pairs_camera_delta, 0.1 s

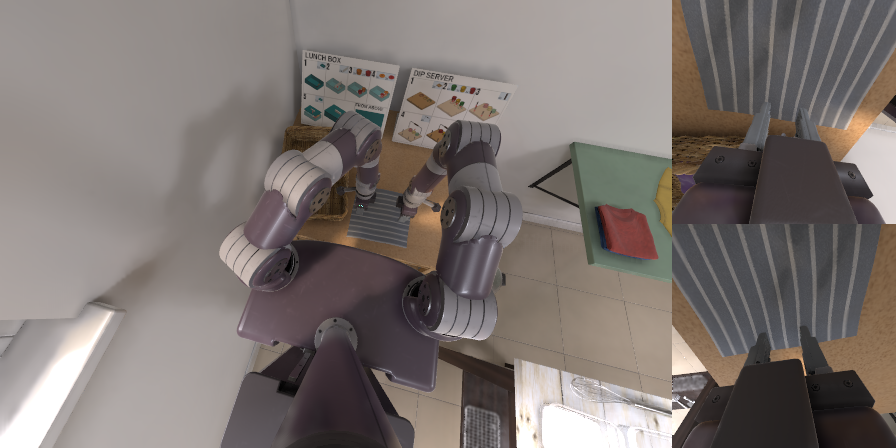R 274 -41 924, 1 36 93, 21 -91 35, 44. L 103 -71 937, 0 36 93, -21 91 -36, 38. Base. Camera 1690, 0 -36 -93

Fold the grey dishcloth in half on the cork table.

R: position x=+2 y=+6 z=+8 rotation rx=+0.0 ry=+0.2 rz=+0.7 | L: position x=+2 y=+4 z=+9 rotation rx=+0.0 ry=+0.7 rz=+0.5 grip=+6 | base forward=+0 left=+0 turn_left=+0.0
